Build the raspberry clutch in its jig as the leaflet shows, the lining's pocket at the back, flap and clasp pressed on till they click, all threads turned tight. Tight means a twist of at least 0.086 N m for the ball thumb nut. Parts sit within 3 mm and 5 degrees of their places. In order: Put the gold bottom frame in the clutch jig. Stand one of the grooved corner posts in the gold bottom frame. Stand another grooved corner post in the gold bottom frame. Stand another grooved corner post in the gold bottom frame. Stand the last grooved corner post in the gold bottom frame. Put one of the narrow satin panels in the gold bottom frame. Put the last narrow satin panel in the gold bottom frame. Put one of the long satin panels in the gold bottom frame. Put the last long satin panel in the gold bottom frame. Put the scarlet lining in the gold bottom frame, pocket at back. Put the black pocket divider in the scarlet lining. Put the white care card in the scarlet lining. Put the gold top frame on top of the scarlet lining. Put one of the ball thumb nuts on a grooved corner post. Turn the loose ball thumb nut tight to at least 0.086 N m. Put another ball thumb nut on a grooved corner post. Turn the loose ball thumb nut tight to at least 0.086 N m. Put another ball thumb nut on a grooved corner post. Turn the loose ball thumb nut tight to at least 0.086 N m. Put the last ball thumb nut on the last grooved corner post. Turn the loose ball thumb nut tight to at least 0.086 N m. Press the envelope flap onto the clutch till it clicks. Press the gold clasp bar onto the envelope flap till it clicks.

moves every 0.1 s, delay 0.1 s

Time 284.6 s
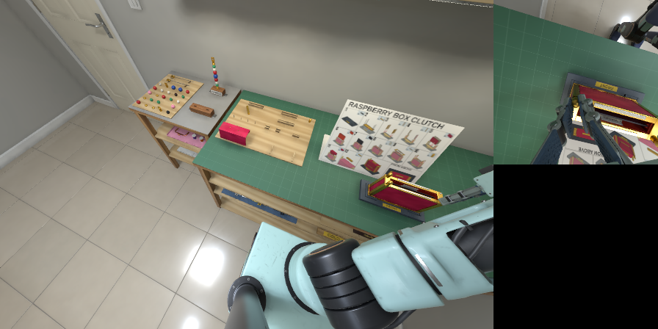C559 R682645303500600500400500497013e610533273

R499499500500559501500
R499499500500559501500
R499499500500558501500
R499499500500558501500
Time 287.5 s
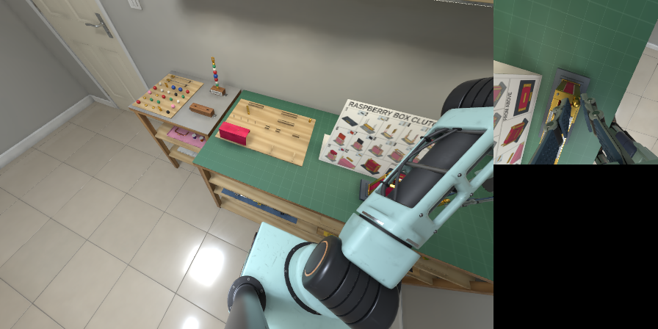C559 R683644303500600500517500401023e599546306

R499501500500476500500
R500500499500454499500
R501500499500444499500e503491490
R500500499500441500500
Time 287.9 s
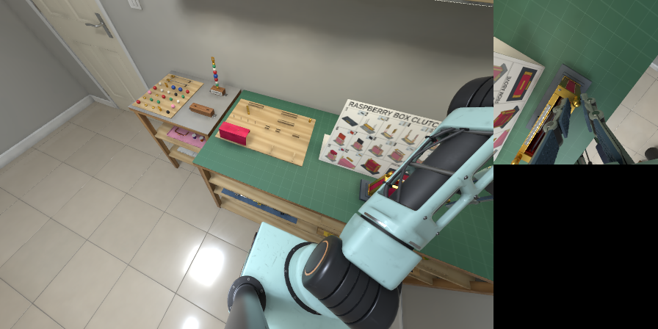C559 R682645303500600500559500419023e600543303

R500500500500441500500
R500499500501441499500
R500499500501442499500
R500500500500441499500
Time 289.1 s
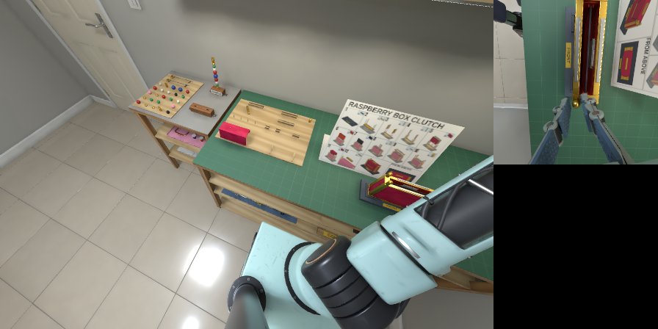C559 R682645303501600500500500600023e605534286

R500500500500442500500
R499500499500442500500
R500500499500442500500
R500500500500443500500
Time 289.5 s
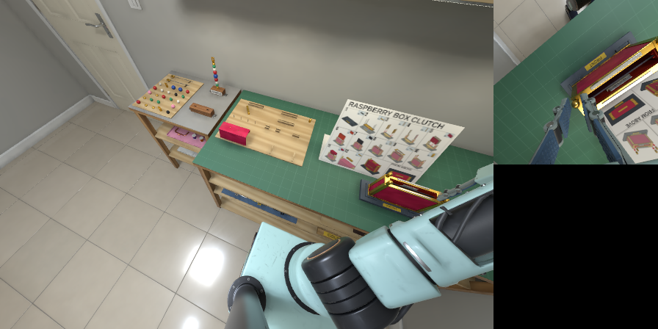C559 R682645303500600500422500563023e608533279

R500500500500443500500
R500500500500443500500
R501500500500442500500
R500500500500441500500
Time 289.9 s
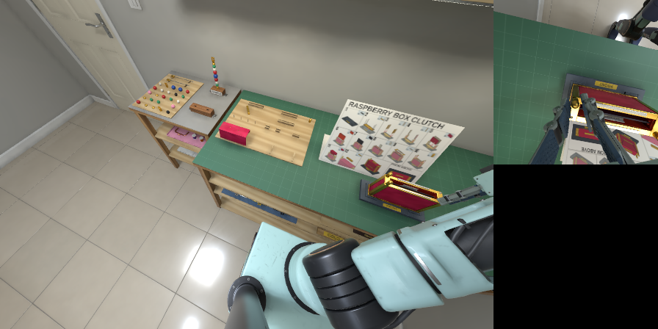C559 R682645303500600500404500472023e611533271

R500500499500441500500
R500501499500442500500e505502488
R500501500500443500500
R499500501500443500500
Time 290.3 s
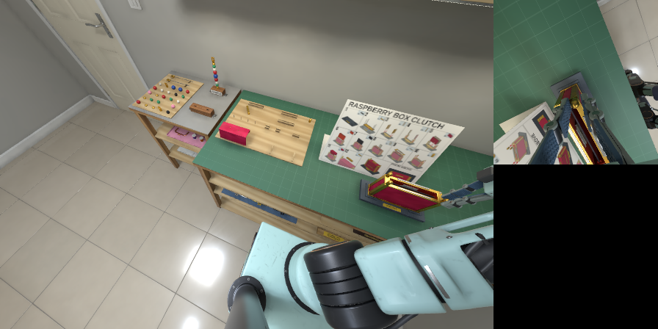C559 R683645303500600500452500412023e613534267

R500500500500443500500
R500500499500445500478
R500500499500466500500
R500500500e503503493
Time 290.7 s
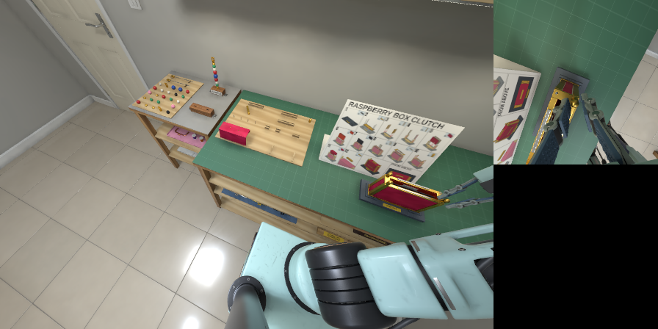C559 R682645303500600500533500406021e615535261

hold
hold
hold
hold
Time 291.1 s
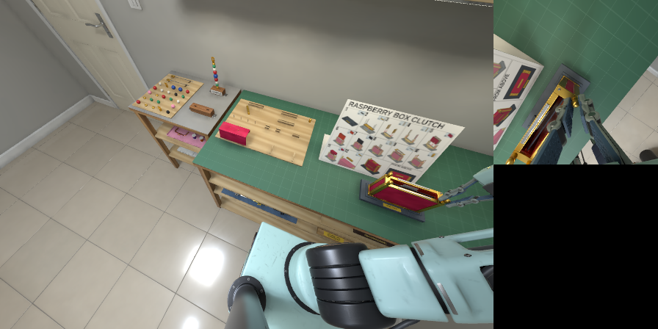C559 R682645303500600500543500410013e616536259

hold
hold
hold
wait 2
R500501500501524500500
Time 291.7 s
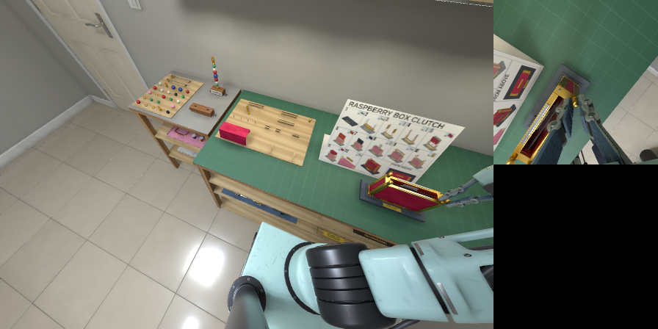C559 R682645303500600500543500410013e616536259

R500501500501548500500
R500501500500557500500
R501501500500558500500
R500501500500559501500
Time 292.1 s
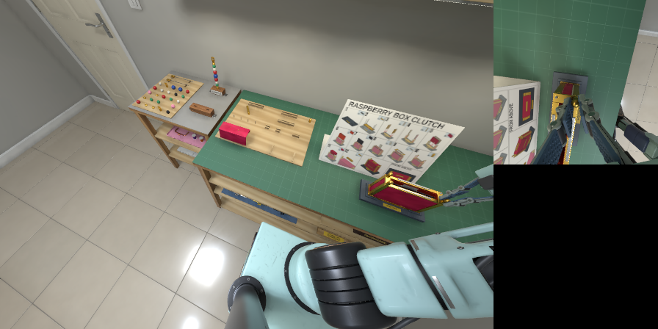C559 R682645303500600501488501401013e615534263

R500501500500557501500
R500501500499558500500
R500501500499559500500
R500501500499559500500
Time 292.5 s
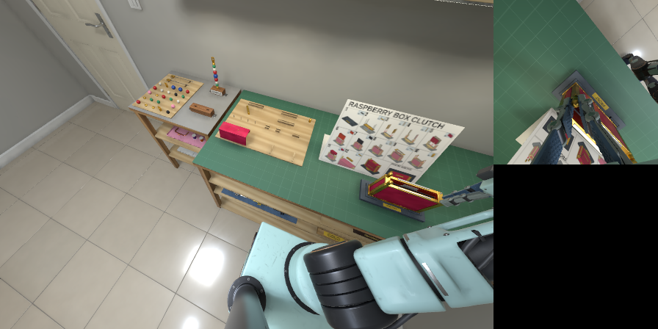C559 R682645304500600501416500445013e612533269

R500501500500558501500
R500501500500558501500
R499501500500557501500
R499501500500559501500
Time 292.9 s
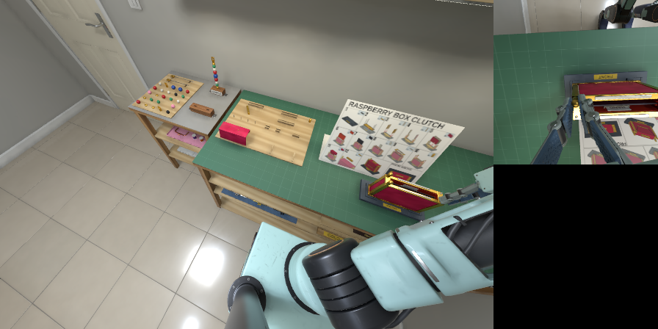C559 R683645304500600501404500530013e609533276

R499501500500557501500
R499501500499557501500
R499501500500558501500
R499501500500558501500
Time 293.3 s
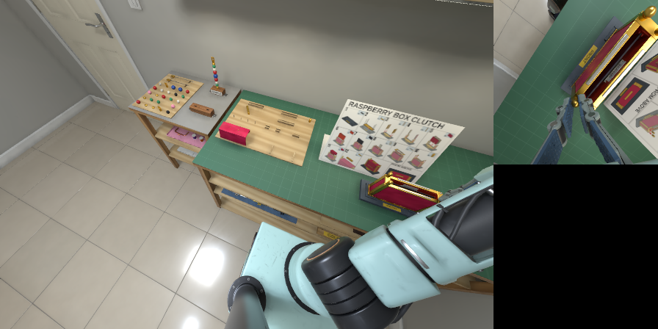C559 R683645303500600500462500592013e607534282

R499501501500559501500
R499501501500557501500
R499501501500557501500
R499501501500558501500
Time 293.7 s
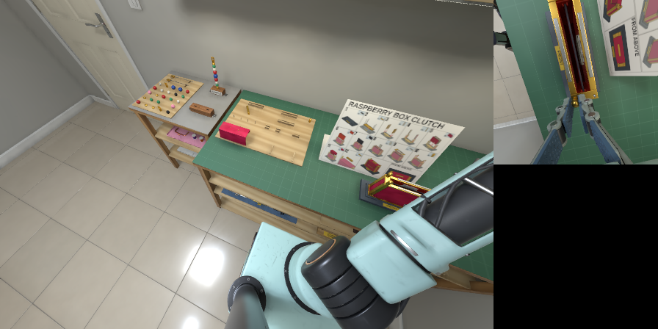C559 R683645303500600501546499589013e605535288

R499501502500557501500
R499501502499558501500
R499501501499559501500
R499501501500558501500
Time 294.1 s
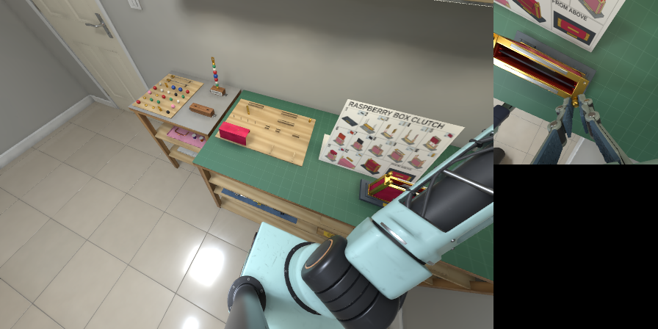C559 R683645303500600500598500521013e603538295

R499501501500558501500
R500501501500557501500
R500501501500559501500e496513517
R500501501500558501500
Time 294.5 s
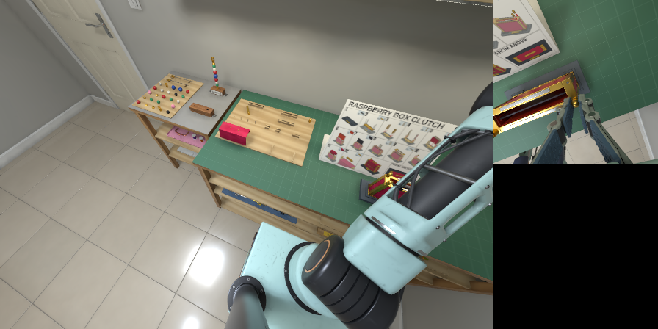C559 R682645303500600501579500439013e601541300

R500501501499553501500
R500501501499534500500
R500501500500512500500
hold
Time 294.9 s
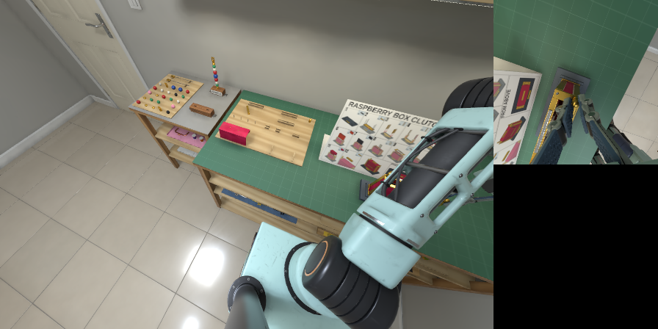C559 R682645303500600500518500402013e599546306

hold
hold
hold
R500501501500500500510
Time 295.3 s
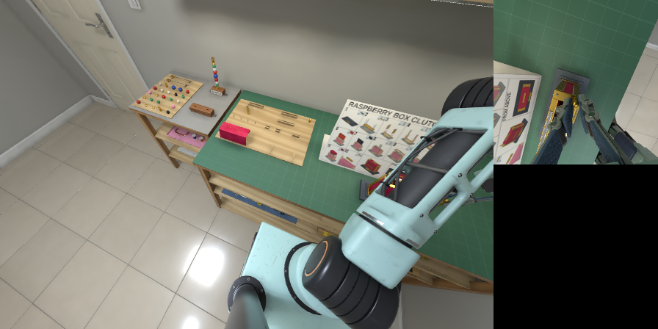C559 R682645303500600500517500401013e599546306

R500501501500500500509
hold
hold
R501499499500496500500
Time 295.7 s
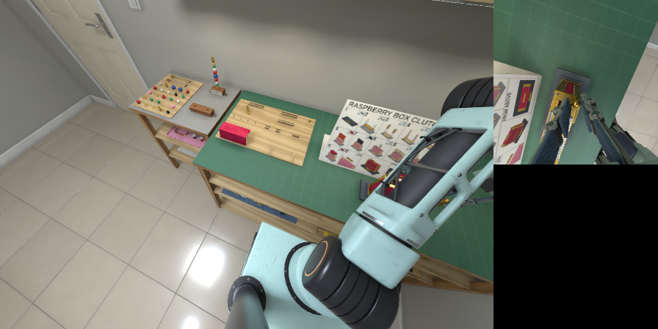C559 R682645304500600500517500401022e599546306

R501499499500476500500
R500499499500454500500
R500499499500444499500
R500500500500442499500
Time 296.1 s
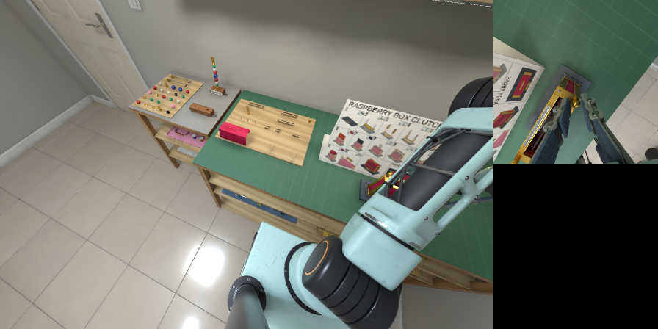C559 R682645303500600500549500413022e600544304

R500500500500443500500
R500500500500442500500
R500500500500442499500
R500500500501442499500
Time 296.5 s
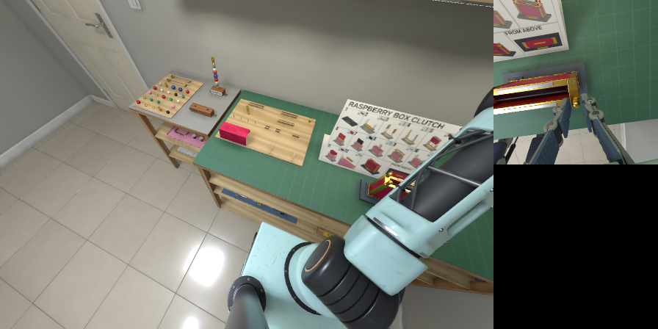C559 R682645303500600500598500481022e602540298

R500500500500442500500
R500499499500442500500
R500499500500442500500
R500500500500443500500
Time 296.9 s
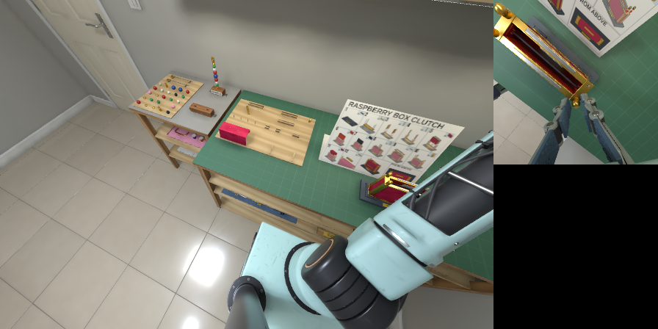C559 R682645303500600500571500571022e604536290

R500500500500442500500
R500500500500441500500
R500500499501441500500
R500500500501443500500
